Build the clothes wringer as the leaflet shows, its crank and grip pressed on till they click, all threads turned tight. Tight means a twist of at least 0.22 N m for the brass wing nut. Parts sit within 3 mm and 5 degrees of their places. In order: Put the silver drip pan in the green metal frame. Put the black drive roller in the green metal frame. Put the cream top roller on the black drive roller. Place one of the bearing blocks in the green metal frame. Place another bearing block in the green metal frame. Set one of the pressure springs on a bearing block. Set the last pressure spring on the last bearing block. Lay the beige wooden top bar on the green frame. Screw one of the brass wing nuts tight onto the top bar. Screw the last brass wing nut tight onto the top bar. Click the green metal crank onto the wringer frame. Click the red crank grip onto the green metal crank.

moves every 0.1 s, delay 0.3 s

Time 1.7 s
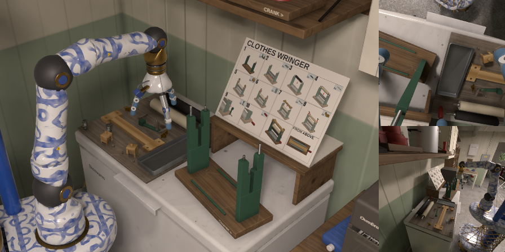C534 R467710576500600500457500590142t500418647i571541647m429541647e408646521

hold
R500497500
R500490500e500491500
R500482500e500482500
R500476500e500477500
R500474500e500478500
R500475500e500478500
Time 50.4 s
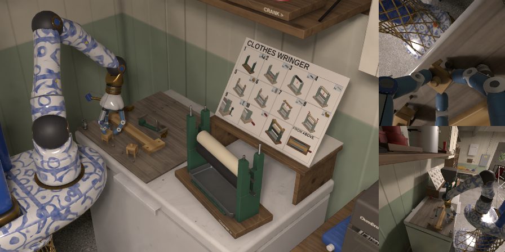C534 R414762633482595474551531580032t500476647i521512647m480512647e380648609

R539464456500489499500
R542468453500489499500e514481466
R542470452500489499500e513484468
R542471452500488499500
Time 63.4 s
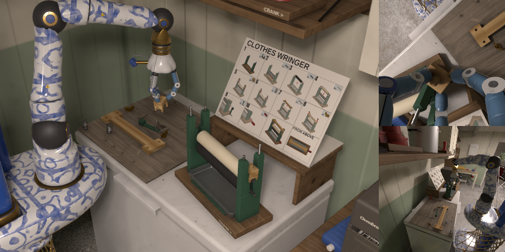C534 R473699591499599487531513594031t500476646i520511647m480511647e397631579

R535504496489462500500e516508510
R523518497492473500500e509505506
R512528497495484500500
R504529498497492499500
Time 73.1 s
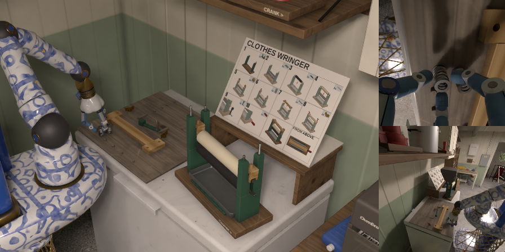C534 R403769642517599501596483521029t500477647i519511647m481511647e347654601

Rt500506500i495497500m504498500
Rt500506500
Rt500506500i495497500m504498500
Rt500506500i495497500m504497500
Rt500503499i497498499m502499499
Rt500505497i493496496m506496497
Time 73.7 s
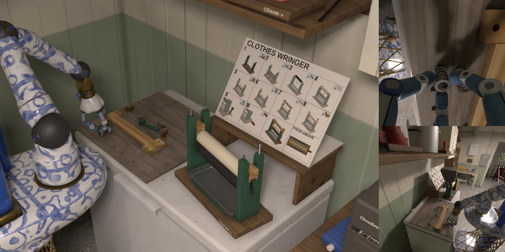C534 R403769642517599501596483521020t500483647i516509647m484509647e347654601

hold
hold
Ri495496497m506497497
hold
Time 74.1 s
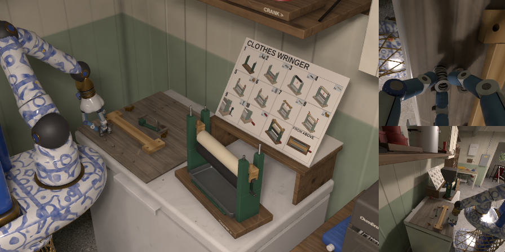C534 R403769642517599501596483521018t500484647i514509647m484509647e347654601

R500499500
R503489497
R507476494500501500500
R518466484500503500500
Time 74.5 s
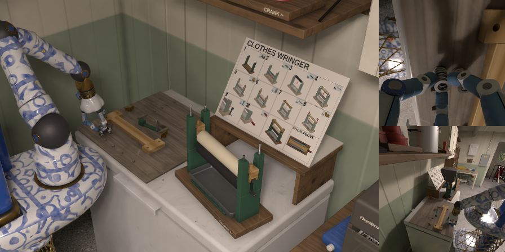C534 R403769642517599501596483521018t500484647i514508647m485509646e347654601

R530462474500506500500e511479479
R540463465500508500500e516479480
R545467460500508500500e520480483
R548471458499508500500e522483487
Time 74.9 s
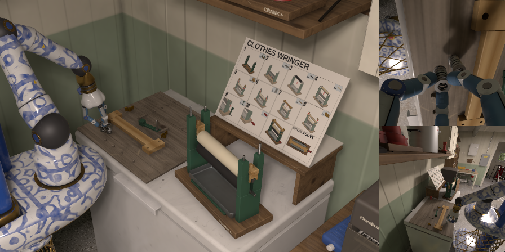C534 R409759638517599501597483519018t500484647i515508647m485509646e351647593

R549474457499509500500i494498497m505496498e523486491
R549475456499510500500e523489494
R549474456500511500500e523491496
R548473456500512500500
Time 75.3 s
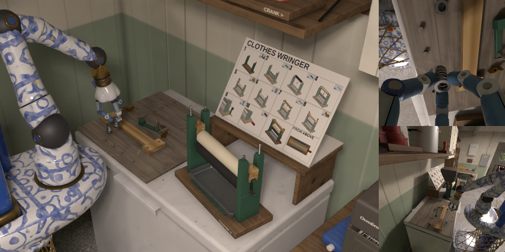C534 R427746622515599500599485507018t500484647i515508647m485509646e360638586

R547471456499513500500
R545470456499515500500
R544468456499517500500
R542466456499519500500
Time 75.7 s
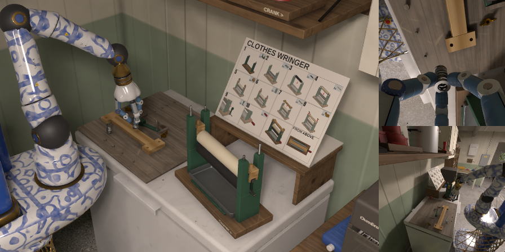C534 R447735604514599499599486491018t500484647i514509646m484509647e371634584

R541464457499521500500
R541463457499522500500
R541463457499522500500
R543466458499519500500
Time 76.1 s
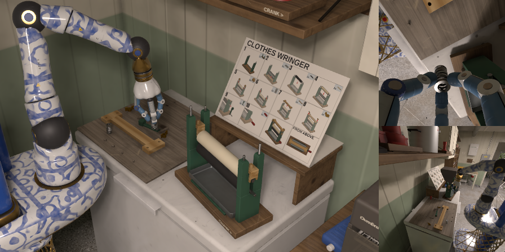C534 R465721586512599496594488467018t500484647i514509646m484509647e382632584

R546469460499517500500
R550474461499513500500i496496498m506497497e554512505
R553480463499509499500e560518506
R555488462500508499500e564523500
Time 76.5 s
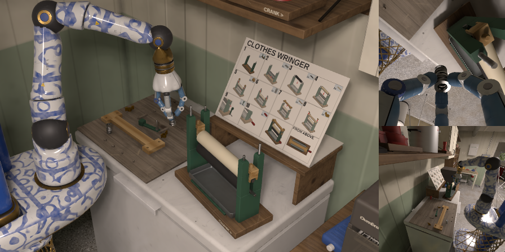C534 R483706569509599492580488442018t500484647i514509646m484509647e400633583

R556496459500508499500e565527492
R555504457499509499500e565531483
R554508457499509499500e561535473
R551510457499510498500e557537464
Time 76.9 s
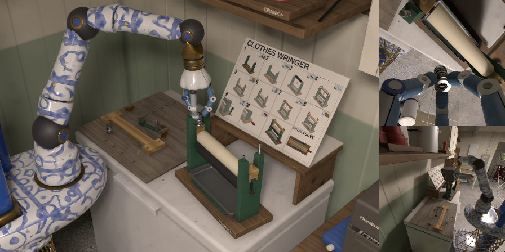C534 R505698553507599491571489430018t500484647i515508647m485509646e427642583

R549511457500510498500e551540455
R540511465500508498500e540537454
R529509475500506498500i494498498
R515505487
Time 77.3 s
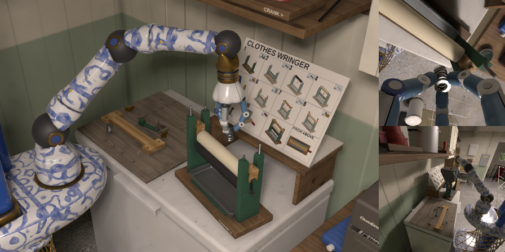C534 R527701535505599489560488421018t500484647i515508647m485509646e452659567

R506502496500501499500
hold
R501499500500500499500i495497498m504497498
Rt500504498i496498498
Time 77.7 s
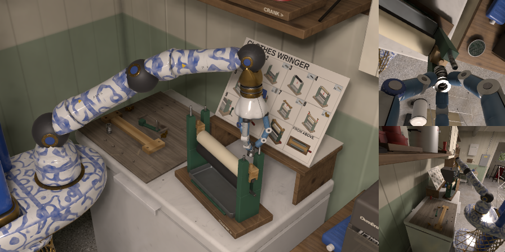C534 R537704525505599488554487417018t500484647i515509647m485509646e460667555

R500500500
R500504500
R500509499500500499500
R500514499
